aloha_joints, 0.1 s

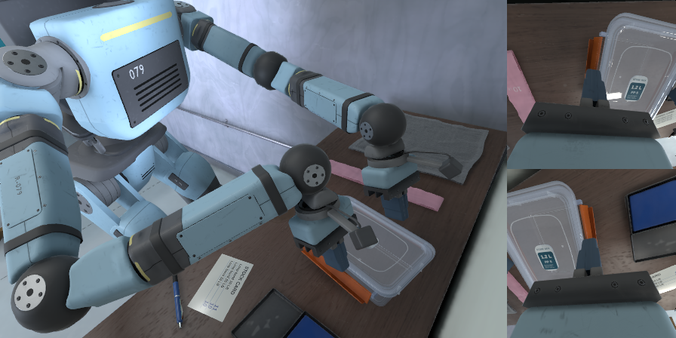R joints 50 41 -48 96 -138 95 70, 674 -330 83, 34 -16 -93, -53 -85 -5, 0. L joints 73 -20 -61 30 50 -70 -169, 767 -188 84, 28 -25 -93, -56 -82 5, 0. Torso joints 285. Camera 698 -660 514, -34 74 -58, 93 35 -10
[1.267, -0.348, -1.061, 0.522, 0.879, -1.224, -2.945, 0.00, 0.879, 0.708, -0.844, 1.684, -2.414, 1.662, 1.223, 0.00, 0.285]

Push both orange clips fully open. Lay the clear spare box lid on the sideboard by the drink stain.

[1.269, -0.359, -1.063, 0.512, 0.875, -1.221, -2.940, 0.00, 0.887, 0.695, -0.849, 1.673, -2.419, 1.665, 1.224, 0.00, 0.285]
